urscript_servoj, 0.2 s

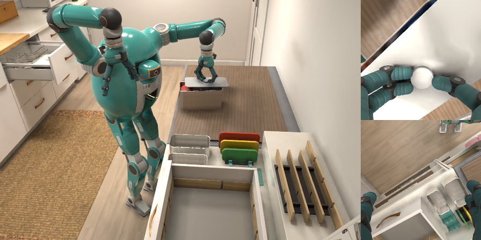R joints 1 146 9 81 -34 93 93, 385 -420 1238, 0 0 -100, 0 100 0, 126, tips 0 -75 146, 12 74 147, -12 74 147. L joints 93 62 -64 116 -81 95 70, 400 149 1021, 0 0 -100, 99 -10 0, 23, tips 0 23 130, 12 -18 130, -12 -17 131. Torso joints 473. Base. Camera 1164 -1080 1731, -51 66 -55, 80 60 -3
servoj([0.0230, 2.5552, 0.1578, 1.4112, -0.6016, 1.6257, 1.6183]) # right
rq_move(0) # right
set_thumb([0.000, -0.075, 0.146]) # right
set_index([0.012, 0.074, 0.147]) # right
set_middle([-0.012, 0.074, 0.147]) # right
servoj([1.6246, 1.0818, -1.1148, 2.0297, -1.4093, 1.6567, 1.2143]) # left
rq_move(208) # left
set_thumb([0.000, 0.023, 0.130]) # left
set_index([0.012, -0.018, 0.130]) # left
set_middle([-0.012, -0.017, 0.131]) # left
set_torso([0.473])
set_base([0.000, 0.000, 0.0000])

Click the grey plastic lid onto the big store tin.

servoj([0.0239, 2.5551, 0.1579, 1.4121, -0.6010, 1.6255, 1.6191]) # right
servoj([1.6336, 1.0377, -1.1212, 2.0168, -1.4178, 1.6526, 1.2441]) # left
rq_move(237) # left
set_thumb([0.000, 0.008, 0.122]) # left
set_index([0.012, -0.006, 0.124]) # left
set_middle([-0.012, -0.003, 0.123]) # left
set_base([0.000, 0.000, -0.0001])
